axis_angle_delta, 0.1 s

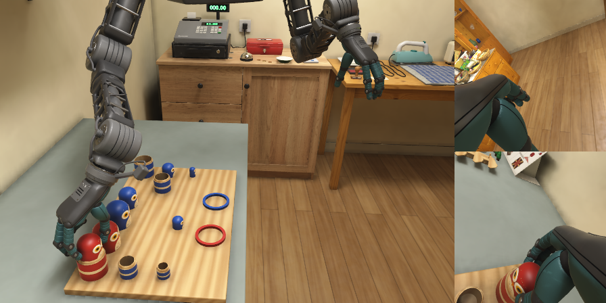R 497 -592 893, 0 1 -100, 22 -98 -1, 43, tips 15 16 124, 24 73 126, 7 74 125, -11 43 55. L 490 146 1104, 0 0 -100, -100 0 0, 96, tips 15 12 123, 21 -106 124, 4 -106 125, -13 -107 122. Base. Camera 1117 -647 1405, -75 47 -47, 52 85 1

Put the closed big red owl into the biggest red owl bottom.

right position: 0.0 0.0 0.5; gripper: 4.9; thumb: 0.0 -0.4 0.0; index: 0.0 0.4 0.0; middle: 0.0 0.4 0.0; ring: 0.0 0.0 0.0
left position: 0.0 0.0 0.0
base: 0.0 0.0 0.0
